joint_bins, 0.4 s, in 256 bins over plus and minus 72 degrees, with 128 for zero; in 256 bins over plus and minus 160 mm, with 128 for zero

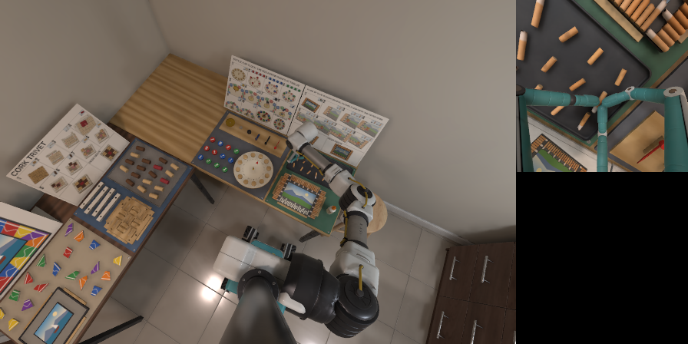R joints 58 8 -85 67 60 -79 -33, 604 35 -9, 0 0 -100, -6 100 0, 4, tips 0 -11 167, 5 4 167, -5 4 167. Torso joints 486. Camera 30 18 1179, 33 14 -93, 39 -92 0

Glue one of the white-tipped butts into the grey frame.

129 129 129 131 129 126 129 0 128 128 128 128 128 128 128 128 128 128
